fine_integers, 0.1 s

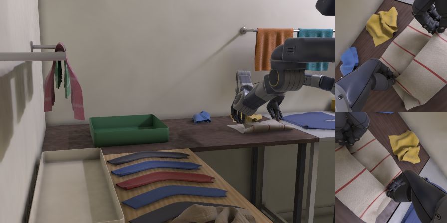R 632 -97 47, -39 -9 -92, 89 21 -40, 0, tips 14 41 125, 22 51 126, 4 48 126, -13 47 121, -27 49 109. L 630 99 46, -39 9 -91, -89 20 41, 0, tips 15 -45 124, 21 -54 127, 4 -46 125, -13 -47 122, -27 -49 109. Base. Camera -1116 980 468, 95 -25 -19, -26 -97 0
63226,-9731,4710,-17744,-22307,4692,0,1440,4074,12513,2220,5144,12598,448,4767,12557,-1267,4718,12138,-2710,4890,10872,63030,9946,4568,17720,-22273,-4744,0,1514,-4471,12359,2148,-5371,12656,415,-4577,12478,-1292,-4722,12191,-2715,-4874,10907,0,0,0

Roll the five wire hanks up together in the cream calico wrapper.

63257,-9705,3528,-17743,-22301,4728,0,1627,5721,11918,2040,4165,12241,430,4318,12324,-1266,4761,12163,-2701,4886,10873,63160,9937,3386,17731,-22276,-4741,0,1657,-5670,11924,2074,-4146,12203,448,-4368,12380,-1291,-4755,12190,-2753,-4949,10906,10,11,-2
